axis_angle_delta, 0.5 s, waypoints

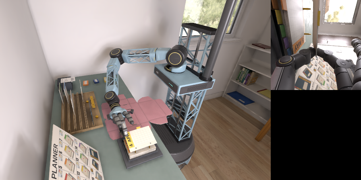R 575 365 96, -2 99 -13, 2 13 99, 0, tips 0 -11 175, 30 95 176, 0 8 177, -30 94 176. Base. Camera 728 865 717, -31 -78 -55, -94 35 3

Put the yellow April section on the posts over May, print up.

position: 0.0 0.0 -0.4; rotation: -0.45 0.01 -0.89 0.3; thumb: 0.0 1.8 -0.9; index: 0.0 0.0 0.0; middle: 0.0 -2.8 -1.6; ring: 0.0 0.0 0.0
